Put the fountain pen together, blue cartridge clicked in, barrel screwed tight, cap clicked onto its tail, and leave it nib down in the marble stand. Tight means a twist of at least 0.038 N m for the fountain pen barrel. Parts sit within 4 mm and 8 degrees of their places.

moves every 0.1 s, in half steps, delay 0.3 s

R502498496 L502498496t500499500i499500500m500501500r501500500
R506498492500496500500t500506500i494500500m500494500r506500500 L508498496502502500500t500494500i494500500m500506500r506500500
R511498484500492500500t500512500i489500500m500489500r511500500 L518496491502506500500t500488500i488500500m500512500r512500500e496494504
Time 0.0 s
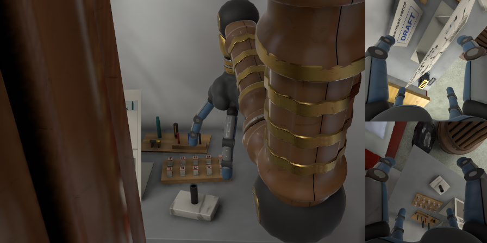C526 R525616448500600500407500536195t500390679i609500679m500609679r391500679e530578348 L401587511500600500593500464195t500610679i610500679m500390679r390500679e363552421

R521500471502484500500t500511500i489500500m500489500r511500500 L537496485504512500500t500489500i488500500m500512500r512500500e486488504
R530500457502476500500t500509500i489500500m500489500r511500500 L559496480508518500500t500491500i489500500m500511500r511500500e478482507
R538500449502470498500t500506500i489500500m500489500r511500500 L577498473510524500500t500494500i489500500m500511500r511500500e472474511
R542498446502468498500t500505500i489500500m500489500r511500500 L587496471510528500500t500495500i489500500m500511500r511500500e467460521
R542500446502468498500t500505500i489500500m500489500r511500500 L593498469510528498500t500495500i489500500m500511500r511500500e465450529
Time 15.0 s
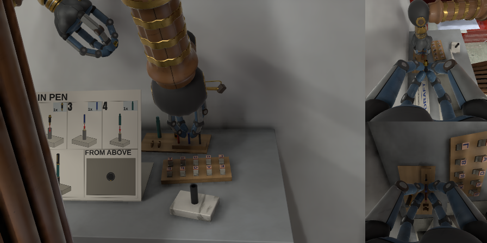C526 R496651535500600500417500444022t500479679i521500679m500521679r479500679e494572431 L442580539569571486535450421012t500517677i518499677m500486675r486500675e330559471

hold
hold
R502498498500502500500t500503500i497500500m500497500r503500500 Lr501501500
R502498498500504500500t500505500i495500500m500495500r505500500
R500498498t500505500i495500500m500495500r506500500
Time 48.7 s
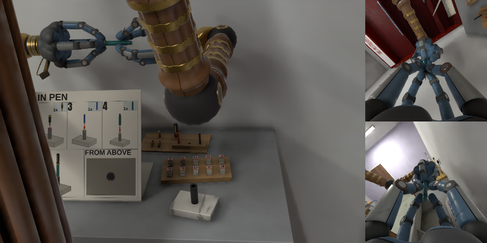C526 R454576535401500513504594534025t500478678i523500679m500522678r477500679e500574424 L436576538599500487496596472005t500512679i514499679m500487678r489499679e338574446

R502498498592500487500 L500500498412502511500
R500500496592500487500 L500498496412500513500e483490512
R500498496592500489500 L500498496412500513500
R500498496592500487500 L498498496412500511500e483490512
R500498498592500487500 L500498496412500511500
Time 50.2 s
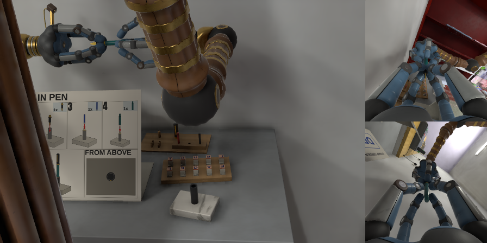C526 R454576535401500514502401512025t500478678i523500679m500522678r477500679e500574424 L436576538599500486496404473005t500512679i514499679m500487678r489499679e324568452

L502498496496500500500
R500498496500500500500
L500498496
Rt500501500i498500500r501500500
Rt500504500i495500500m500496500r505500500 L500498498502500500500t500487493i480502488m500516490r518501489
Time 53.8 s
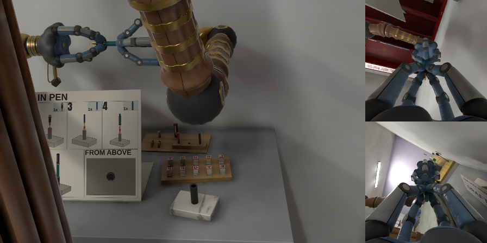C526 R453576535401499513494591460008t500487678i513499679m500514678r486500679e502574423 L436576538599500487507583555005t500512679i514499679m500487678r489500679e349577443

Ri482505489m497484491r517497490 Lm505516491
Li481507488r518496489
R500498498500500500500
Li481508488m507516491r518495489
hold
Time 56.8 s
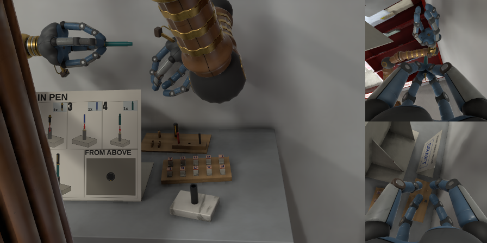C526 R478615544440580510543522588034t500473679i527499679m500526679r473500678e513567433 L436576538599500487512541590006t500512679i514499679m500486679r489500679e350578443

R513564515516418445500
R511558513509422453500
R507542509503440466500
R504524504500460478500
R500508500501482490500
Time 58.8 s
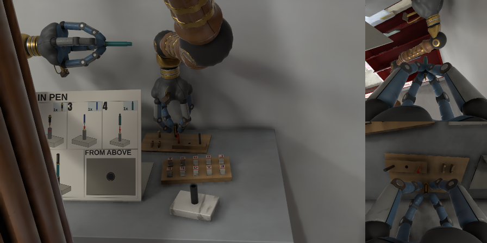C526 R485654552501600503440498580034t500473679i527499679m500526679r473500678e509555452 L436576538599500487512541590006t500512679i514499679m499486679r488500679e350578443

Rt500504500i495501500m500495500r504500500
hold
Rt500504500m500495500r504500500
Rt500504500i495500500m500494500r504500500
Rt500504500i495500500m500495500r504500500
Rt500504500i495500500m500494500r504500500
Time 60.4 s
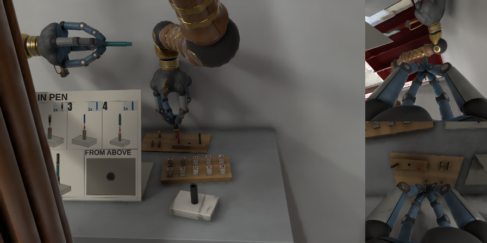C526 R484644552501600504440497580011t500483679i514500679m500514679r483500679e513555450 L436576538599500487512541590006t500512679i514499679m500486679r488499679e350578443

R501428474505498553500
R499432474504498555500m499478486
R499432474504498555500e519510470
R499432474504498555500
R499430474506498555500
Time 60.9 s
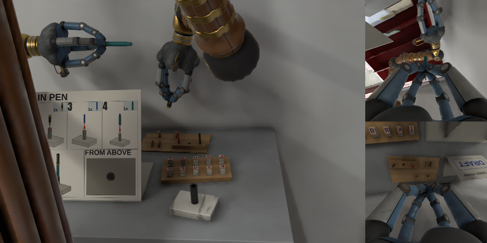C526 R483622548469595508443475578009t500485678i513500678m500513679r485500678e521560439 L436576538599500487512541590006t500512679i514499679m500486679r488499679e350578443

R497432474506496557500
R497432474504496557500
R495434473504498555500
R494434475506498555500
R493434473506496557500
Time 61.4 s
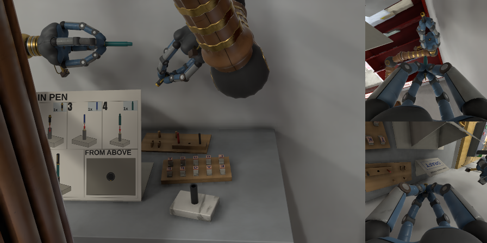C526 R481603541427567511462446575009t500485678i513500678m500513679r485500678e523564429 L436576538599500487512541590006t500512679i514499679m500486679r488499679e350578443

R492434475506498555500
R490438477507498553500
R482452482506498541500
R473470489503498528500
R468486495
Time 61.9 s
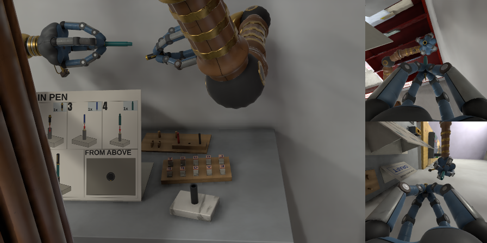C526 R479583535404524512492430571009t500485678i513500678m500513679r485500678e520568425 L436576538599500487512541590006t500512679i514499679m500486679r488499679e350578443

R472494499
R484498498500500502500
hold
hold
hold
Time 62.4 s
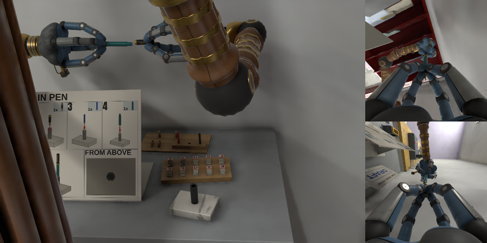C526 R473575533401502512507428569009t500485678i513500678m500513679r485500678e515570424 L436576538599500487512541590006t500512679i514499679m500486679r488499679e350578443

R498504498501500506500 Lt500492496m503511494r511499494
R496510498501502512500
R494508497501502510500
R492502497
R490498497
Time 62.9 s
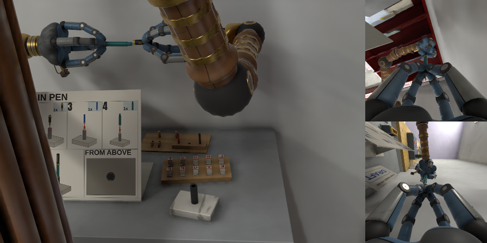C526 R472576533401500512508428569009t500485678i513500678m500513679r485500678e514570424 L436576538599500487512541590006t500512679i514499679m500486679r488499679e350578443

R488498497
R488498499
R490498499e507494507
hold
R498498498
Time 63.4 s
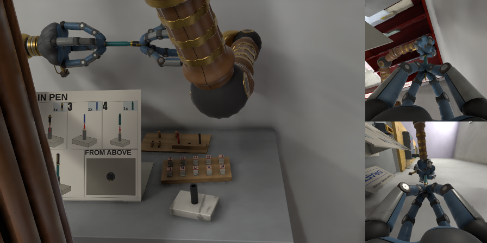C526 R470577533401495512512429569009t500485678i513500678m500513679r485500678e513571423 L436576538599500487512541590006t500511679i514499679m500486679r489499679e350578443

hold
hold
R492498497
R486498499
R480498500
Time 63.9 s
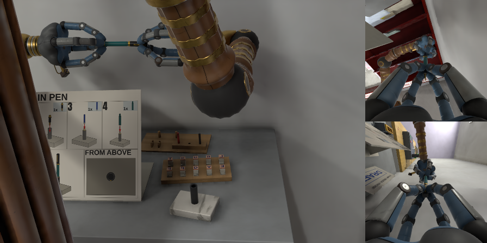C526 R469577533401495512512429569009t500485678i513500678m500513679r485500678e513571423 L436576538599500487512541590006t500511679i514499679m500486679r489499679e350577443

R478498500i480501487r521499487 Li484501490m502512493r512499493
R474498499 Lt500491494i482501489m502514492r514499492
R474498497 Lt500490494i481501488m502515491r515499491
R478498498 Lt500490494i480501488m502516491r516499491
hold
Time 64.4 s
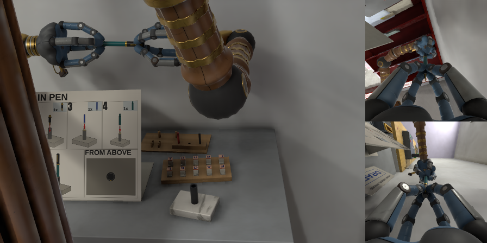C526 R466577534401495513512429569008t500485678i513500678m500513679r485500678e512571423 L435576538599500488511541590006t500511679i514499679m500486679r489499679e349577443

Lr515499491
R482498496
R484498496
R490498495i480500488m499479487
R499498494
R507500495
R513500495
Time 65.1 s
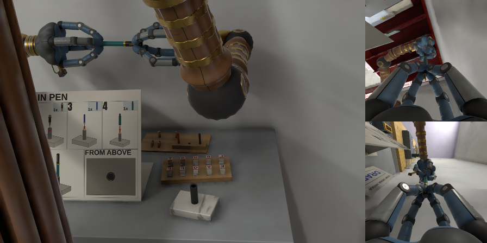C526 R465577534401495513512429569008t500485678i513500678m500513678r485500678e511571423 L434576538599500488511541590005t500511678i514499678m500486678r489499678e349577443

R513498495
R513498495
hold
hold
hold
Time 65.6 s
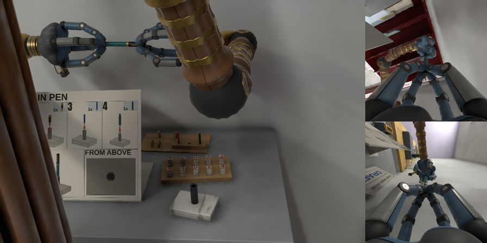C526 R468577533401495512512429569009t500485678i513500678m500513679r485500678e512571423 L437576538599500487512541590005t500511678i514499679m500486679r489499679e350577443

L494498497502500500500t500495497i490500495m501508496r508500496
Lt500499500i499500500m500501500r501500500
Lt500501500i501500500m500499500r499500500
L496498500t500501499i501500499m500499499r499500499
R504498498 Lt500502499i502500499m500498499r498500499
L496498498498500500500t500503499i502500499m500497499r497500499
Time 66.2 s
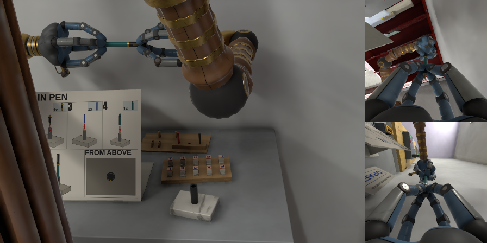C526 R468577533401495512512429569009t500485678i513500678m500513679r485500678e512571423 L437576537599500487512541591008t500513679i515499680m500485679r488499680e350577443

L490498499t500509500i508501500m500492500r490500500
L480498500t500514500i513501500m500487500r486501500
L464498502t500516501i515501501m500485501r483501501e481496508
R500498496 L447498505i510500501m500489501
R509496493500498496500 L439498506i505500500
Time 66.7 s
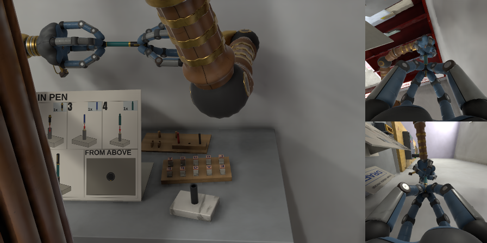C526 R469577533401495512512429569009t500485678i513500678m500513679r485500678e513571423 L435576538599500487512542590020t500519678i520499679m500480678r482499678e350577443

R521496488501498488500 L443498504m500498500
R544492480500498478500 L460498502
R561490470499496468500 L476498500
R576490464500494458500 L490498497
R580490460501492452500e553480497 L498498498
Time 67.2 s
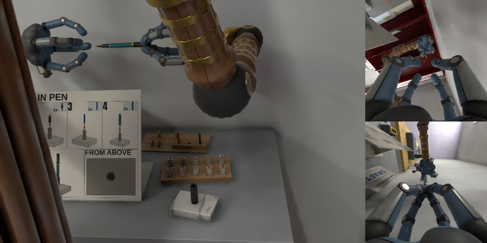C526 R472577532401502512507428569009t500485678i513500678m500513679r485500678e514571423 L421576540599500488511542590046t500533679i532500679m500467679r467500679e345577444

R579490458501492450500e559476494
R571494455501492450500e566474487
R560498448499492448500e569474477
R550502443499492448500e568476469
R537508435501492450500e560478462
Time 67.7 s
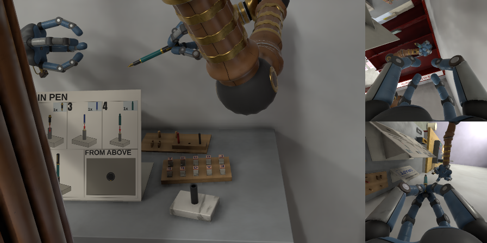C526 R493576522409542508474431568009t500485678i513500678m500513679r485500678e525568419 L419576540599500487512542590046t500533679i532500679m500467679r467500679e344576444

R525514430501490452500e555480453
R512520425499492454500e551480449
R502524424498494458500e552478445
R492528419498494460500e558470440
R487530414498492462500e569456439
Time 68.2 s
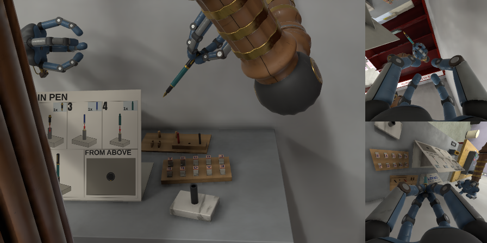C526 R505580505438578504442451565009t500485678i513500678m500513679r485500678e540563407 L419576540599500487512542590046t500533679i532500679m500467679r467500679e344576444

R479536409500494464500e576440441
R474540405499494466500e584426450
R472542403497494468500e572430465
R472542405497494470500e560434486
R471542415499496472500e539456496
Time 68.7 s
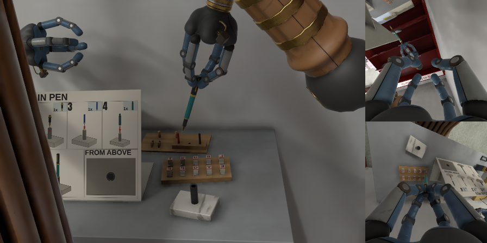C526 R503590483471596502425476562009t500485678i513500678m500513679r485500678e556554389 L419576540599500487512542590046t500533679i532500679m500467679r467500679e344576444

R475540427498496476500
R483536450498496484500t499515490r521500487
R491532473499498492500
R495528487
R496524496
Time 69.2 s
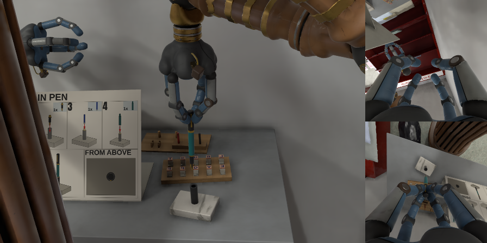C526 R498602460498600501419497559009t500485678i513500678m500513679r485500678e569541382 L419576540599500487512542590046t500533679i532500679m500467679r467500679e344576444

R498512498
hold
hold
hold
hold
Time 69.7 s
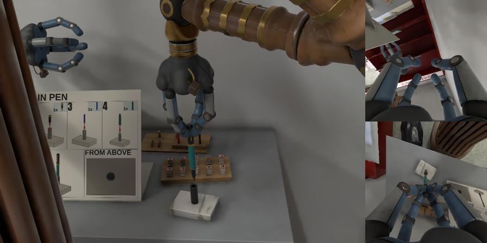C526 R497608458500600501419499559009t500485678i513500678m500513679r485500678e568542381 L419576540599500487512542590046t500533679i532500679m500467679r467500679e344576444

hold
R498500498
L496500500
hold
R498498500
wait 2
R498508498
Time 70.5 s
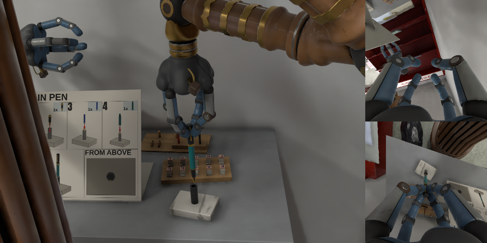C526 R497608458499600501419499559009t500485678i513500678m500513679r485500678e568542381 L419576540599500487512542590046t500533679i532500679m500467679r467500679e344576445

R496516498
R498522498
R498524498
R498524496
R498522498
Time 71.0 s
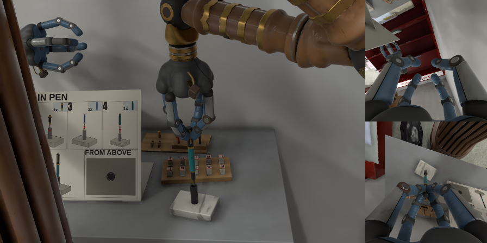C526 R497611458499600501419499559009t500485678i513500678m500513679r485500678e568542381 L419576540599500487512542590046t500533679i532500679m500467679r467500679e344576445

R500522498
R500522498t499515492i479500487m498479487
R498520498
R498516498
R500514498
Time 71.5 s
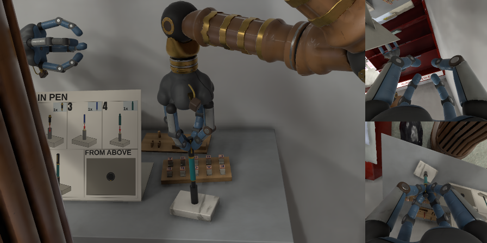C526 R497617458500600501419499559009t500485678i513500678m500513679r485500678e567543381 L419576540599500487512542590046t500533679i532500679m500467679r467500679e344576445

R500512498
hold
R498500498
hold
hold
